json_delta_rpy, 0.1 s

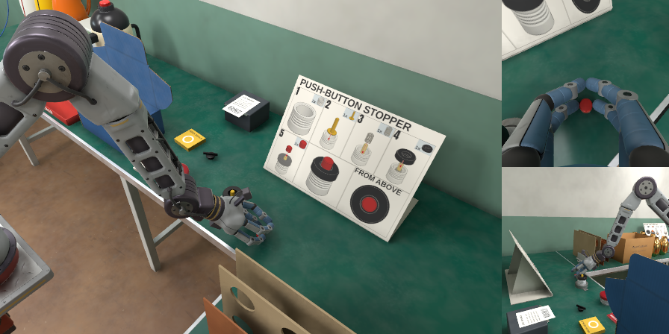R 814 -410 33, 60 -47 -65, -62 -78 0, 0, tips 18 -6 147, 18 8 147, -18 19 147, -18 -18 147. Base. Camera 336 -761 811, 56 46 -69, 64 -77 0

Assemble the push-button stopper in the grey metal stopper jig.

{"arm": {"thumb": {"thumb_x": 0.0, "thumb_y": 3.5, "thumb_z": -2.8}, "index": {"index_x": 0.0, "index_y": -6.2, "index_z": -3.7}, "middle": {"middle_x": 0.0, "middle_y": -7.5, "middle_z": -2.5}, "ring": {"ring_x": 0.0, "ring_y": 7.5, "ring_z": -2.5}}}
